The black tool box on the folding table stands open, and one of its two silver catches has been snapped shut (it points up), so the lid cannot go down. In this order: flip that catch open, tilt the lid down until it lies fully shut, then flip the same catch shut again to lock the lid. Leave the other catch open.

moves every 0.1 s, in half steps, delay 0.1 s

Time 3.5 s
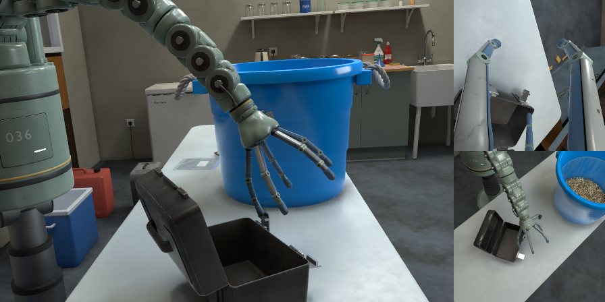C514 R534581477553584485509477403183t500400691i595469692m559581691r441581692l403469691e457478498

R522510514498496495500l503501501
R521512516499498493500l504501502
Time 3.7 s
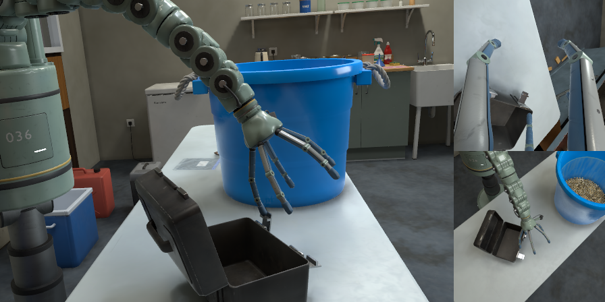C514 R537582479553584485511476404183t500400691i595469692m559581691r441581692l403468691e458479499

R521514516500498491500
R521522516498498490500
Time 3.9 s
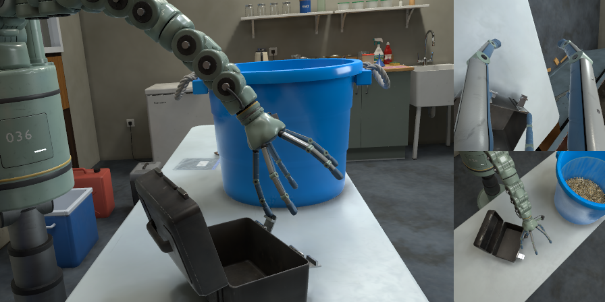C514 R539583480555582485511476404183t500400691i595469692m559581691r441581692l405469692e459482500

R520528513498498490500
R515532510497498492500
